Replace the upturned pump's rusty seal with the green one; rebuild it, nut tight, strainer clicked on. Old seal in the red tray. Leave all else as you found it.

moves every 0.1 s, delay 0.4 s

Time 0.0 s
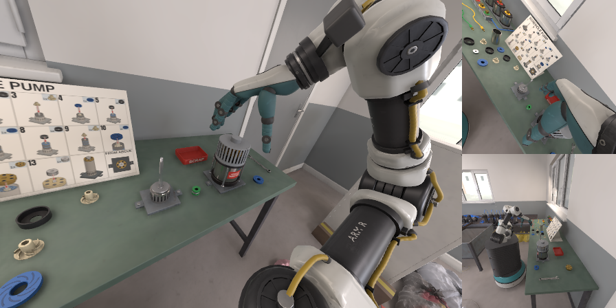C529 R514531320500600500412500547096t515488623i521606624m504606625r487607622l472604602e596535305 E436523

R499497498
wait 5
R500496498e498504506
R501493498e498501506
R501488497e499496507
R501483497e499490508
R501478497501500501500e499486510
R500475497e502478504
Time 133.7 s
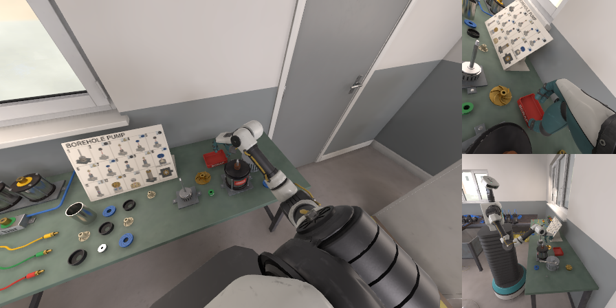C546 R497632381491599513415486550044t515517624i524576625m506576626r490541566l478539559e567616302 E465545

R505506492494501499500
R502503497497501500500
hold
hold
hold
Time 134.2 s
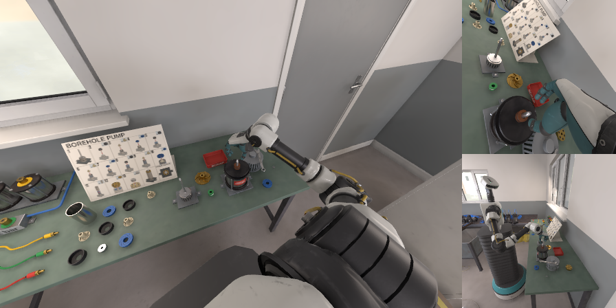C546 R509630371500600503413499549044t515517624i524576625m506576626r490541566l478539559e583603303 E465545

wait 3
R498499500
hold
hold
R499499499
hold
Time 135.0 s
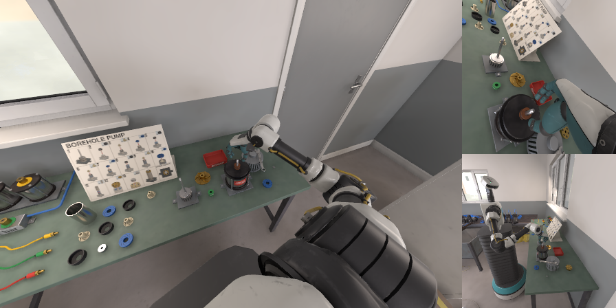C546 R510631370500600500413500550044t515517624i524576625m506576626r490541566l478539559e584602303 E465545

R499500499
R499507499
R499515499
R499523499
R499525499
R500522498
R500516498500500500500
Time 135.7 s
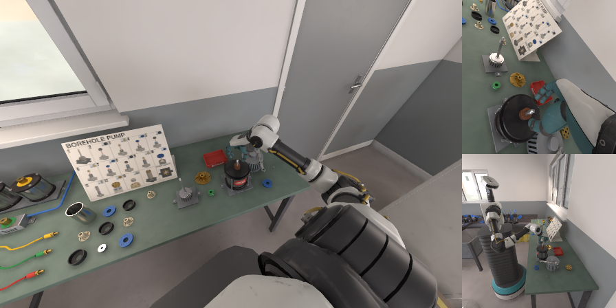C546 R510633370500600500413500550044t515517624i524576625m506576626r490541566l478539559e583604301 E465545

R499510499
R499505500
hold
hold
Rt500507500i500494500m500494500
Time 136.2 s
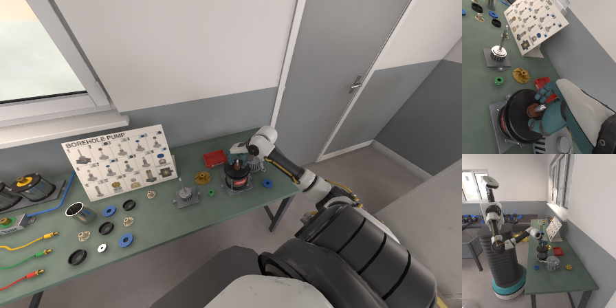C546 R510643370500600500413500550044t515517624i524576625m506576626r490541566l478539559e580610298 E465545

Rt500513500i500488500m500488500
Rt500512500i500488500m500487500
Rm500495500
Rt501508498i499498499m500497498
R499499499t502520493i498494497m499491495r500500497l501500498
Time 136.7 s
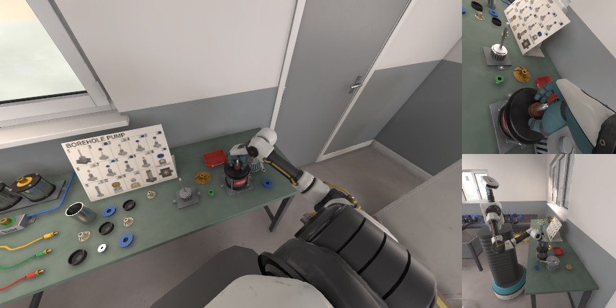C546 R510645370500600500413500550037t515521624i524573625m506573626r490541566l478539559e579611297 E465545

Rt503531487i498488495m499485493
Rt502523492i499491497m500489495r500500497l501500497
Rt502521493r500500497
Rt502524491i498490497m500488495l500500498
Rr500500497l500500498
Rt502526490i498489497m499487495l500500498
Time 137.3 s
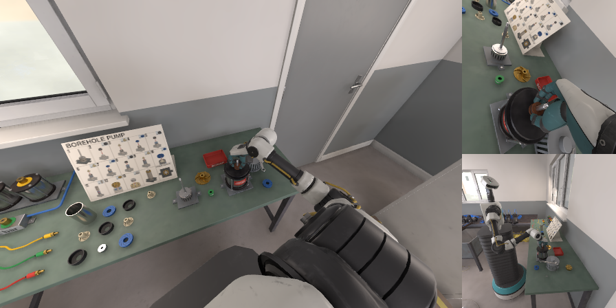C546 R510645370500600500413500550021t515529624i523565624m506566625r490541563l479539558e579611297 E465545

Rt503529488i499487496m499486494r500501497l500501498
Rl500501498
Rr500501498l500501498
Rt502528488l500501498
R498495499r499501499
R498490499
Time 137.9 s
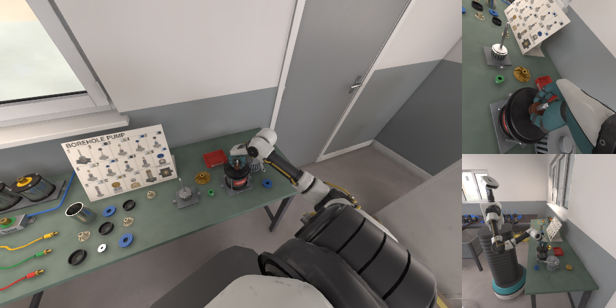C546 R510645370500600500413500550020t515530624i524564625m505565625r490541558l479540553e579611297 E465545

R498482500
R498473500
R498467499
R498460499
R494463506500502501500
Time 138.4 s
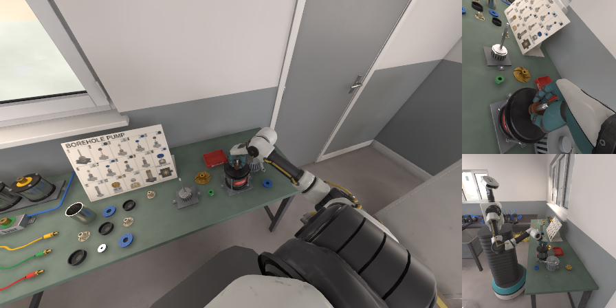C546 R510644370500600500413500550020t515530623i525564625m505565625r490542557l478541551e580611297 E465545

R487472517500506501500
R481492528500509502500
R474512536501509503500
R470524539501508504500
R469528538501508503500
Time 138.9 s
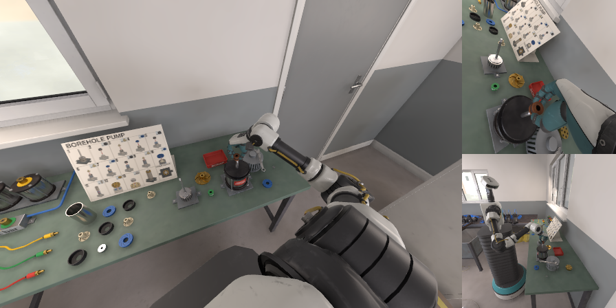C546 R509628372499600500414499551020t515530623i525565625m505565625r490542557l478541551e583602303 E465545

R469528537501508501500
R469528535501507500500
R469529534501507499500t503527489i497486495m501486494r500501499
R470532532501508498500
R474534527501507497500
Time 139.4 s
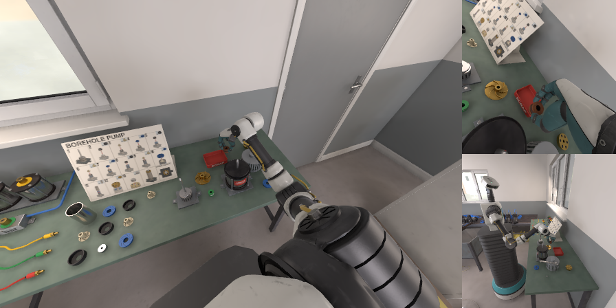C546 R496636390494600501423494564020t515530623i525565625m505565625r490542557l478541551e553617308 E465545

R481534520500507496500
R489529512500506496500
R494523506500504497500
R498516502500503498500
R499508500
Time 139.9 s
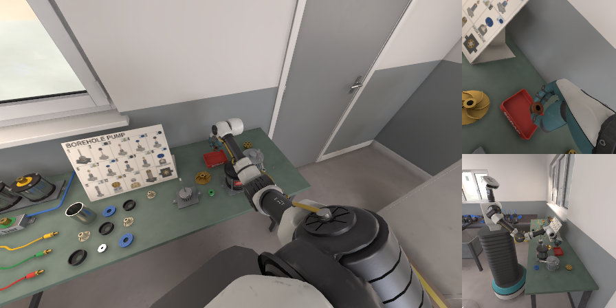C546 R481654408497600501432497573020t515530623i525565625m506566625r490543556l478541551e522613315 E465545

R500503499
R500500499
hold
hold
hold
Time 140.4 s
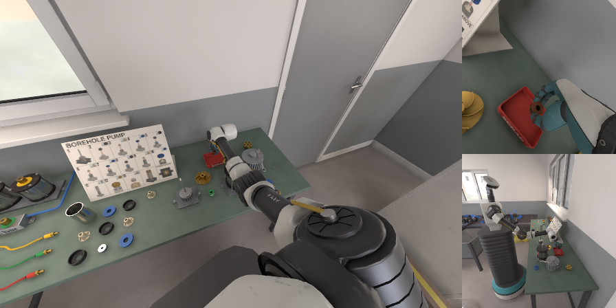C546 R480661410500600500435500576020t515530623i525565625m506566625r490543556l478541551e518610316 E465545

hold
hold
R501497498
hold
hold
R500498498
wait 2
R500506498t504527489i496485495
R500515498
R500523498
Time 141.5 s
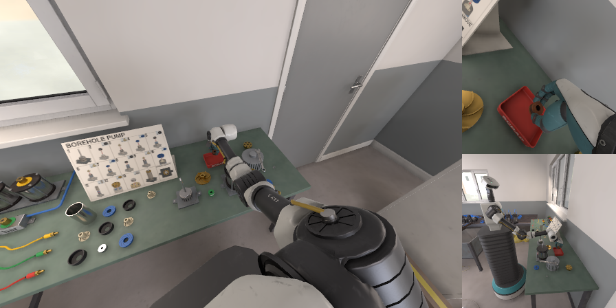C546 R480661410500600500435500576020t515530623i525565625m506566625r490543556l478541551e518610316 E465545

R500524499500500500500
R500521499
R500514499
R500508498
R500504498
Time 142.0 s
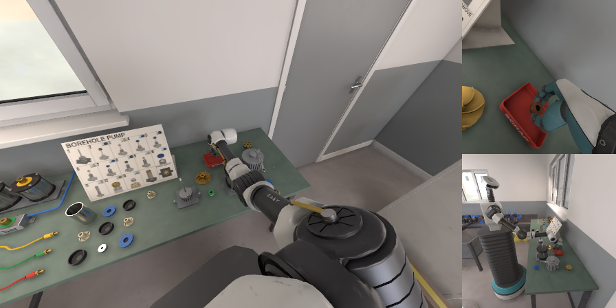C546 R480669410500600500435500576020t516530623i523565625m506566625r490543556l478541551e517610316 E465545

hold
Rt502521493i498488496m500489496
Rt501507498i499496499m500496499
Rt500499500i500501500m500501500
Rt500497500i500503500m500503500
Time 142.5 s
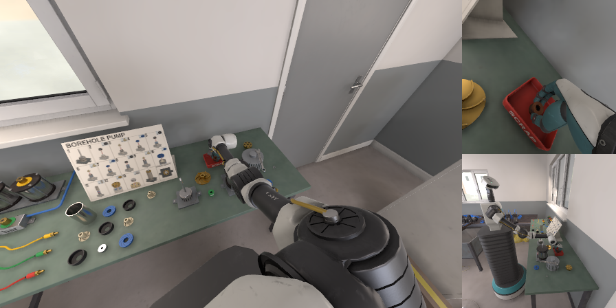C546 R480675410500600500435500576020t516530623i523565625m506565625r490543556l478541551e515608317 E465545

Rt500496500i500505500m500505500
Rt500493500i500507500m500507500r500498504l500500503
Ri500505500m500505500r500499504l500499503
Rt500497500i500502500m500502500r500498507l501498506
Rl500499503
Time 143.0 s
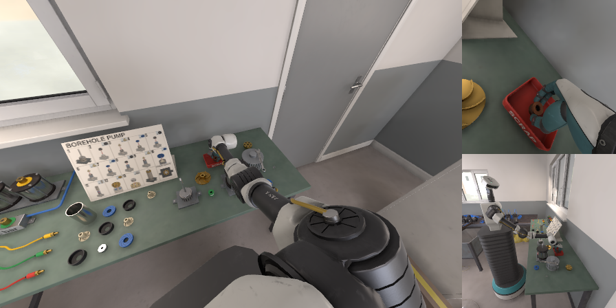C546 R480675410500600500435500576026t515527624i524568625m506568625r490543556l478541551e515608317 E465545

Rr500499505l500500503
Rr500500502l500500502
Rr500500502
hold
Rl501500501
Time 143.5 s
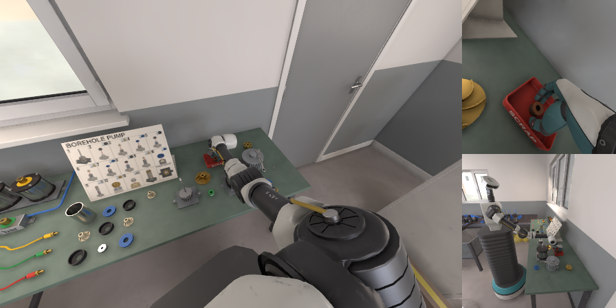C546 R480675410500600500435500576037t515521624i524573625m506573625r490540564l478540557e515608317 E465545

R500493498
R500484498
R500474497501499500500
R500466493502497500500l500499501
R499468481502494500500t500496500i500503500m500503500
R496478464501491499500
R495491451500489499500
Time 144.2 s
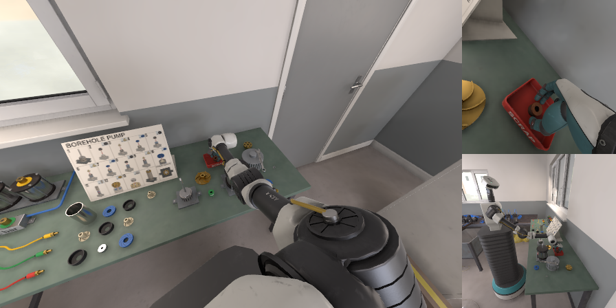C546 R480673410500600500435500576037t515521624i524573625m506573625r490540566l479540559e516609316 E465545

R494498445499489498500
R495500444498491498500
R495501444498491499500
R498501445498491500500
R499501445497491501500
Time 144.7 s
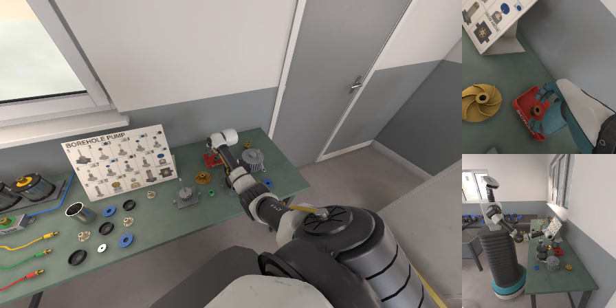C546 R479661398501600503427498568043t515518624i524576625m506576625r490540566l478539560e523620306 E465545

R500501448497491502500
R501502451497491502500
R501503459498491501500
R501504470499491500500
R500504481500493500500
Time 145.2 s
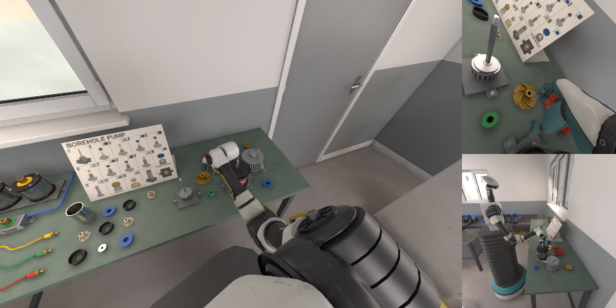C546 R477662371501600501417501556044t515517624i524576625m506576625r490540566l478539560e529631288 E465545

R499503490501496500500
R499501496501498500500
R499499499
hold
hold
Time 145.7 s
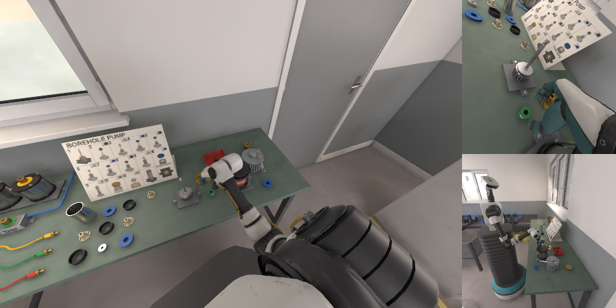C546 R477664353500600499410500543044t515517624i524576625m506576625r490540566l478539560e533636276 E465545

R500499499
R500500499
R499506499
R499513499
R499519499
R499520499
R499518499
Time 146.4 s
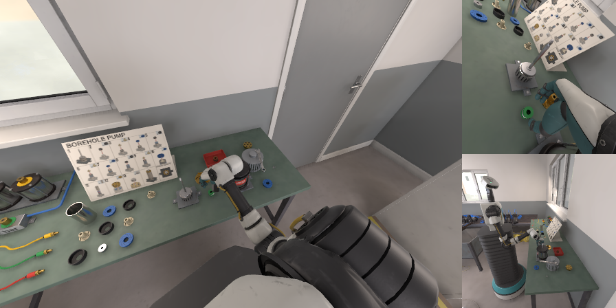C546 R477665352500600500409500542044t515517624i524576625m506576625r490540566l478539560e533636275 E465545

R499513499
R500507499
R500503499
hold
hold
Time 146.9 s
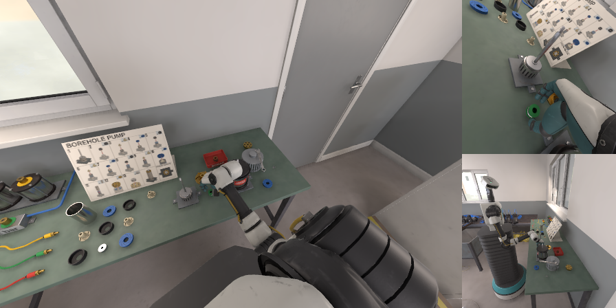C546 R477674352500600500409500542044t515517624i524576625m506576625r490540566l478539560e533636274 E465545

R499499499
Rt500512500i500489500m500489500
hold
Rt500510500i500489500m500488500
Rt500508500i500496500m500495500
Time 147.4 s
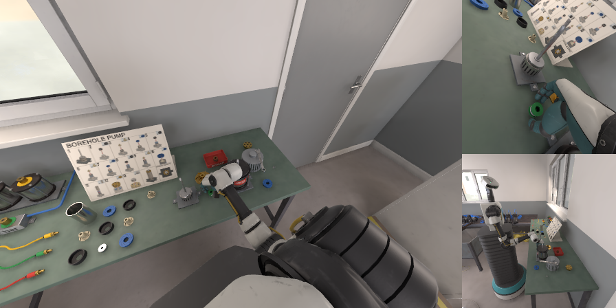C546 R477676352500600500409500542044t515517624i524576625m506576625r490540566l478539560e533636273 E465545

Rt500499500i500501500m500499500
Rt500507498i499498499m500497498r500500499l500501499
Rt501515496i499493498m500493497r500500497l501500497
Rt502520494i499490497m500490496l501501497
Rr500500497
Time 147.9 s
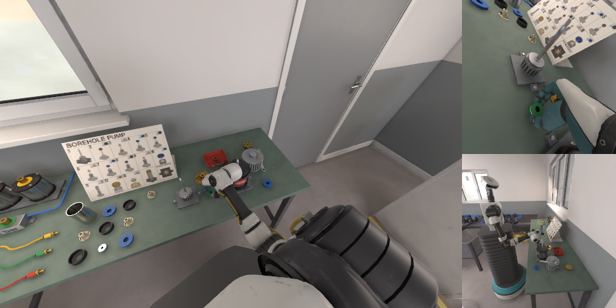C546 R477676352500600500409500542024t515527625i524565626m506566626r490540566l478539560e533636273 E465545

Rt501520494i498489497m499488496r500500497l501501497
hold
Rr500500497l500500498
Rr500501497l500500498
hold
Ri499490497r500501497l500501498
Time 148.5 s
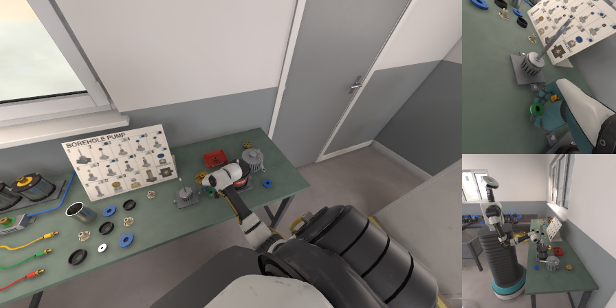C546 R477676352500600500409500542021t516528624i524564625m506565625r490540562l479540556e533636273 E465545

hold
hold
R499499500r500501499l500501499
hold
R499499500
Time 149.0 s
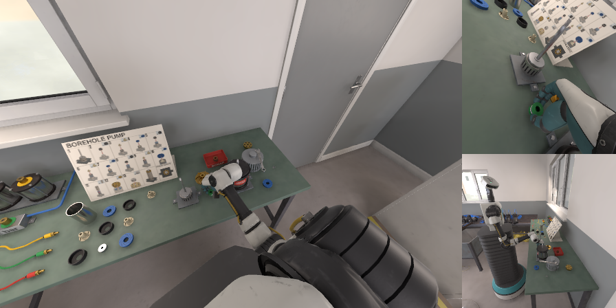C546 R477676352500600500409500542021t515528624i524564625m506564625r490541558l479540553e533636273 E465545

Rr499501499
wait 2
R500489499
R501477500500500501500
R504463502499499504500
R509455505497498506500
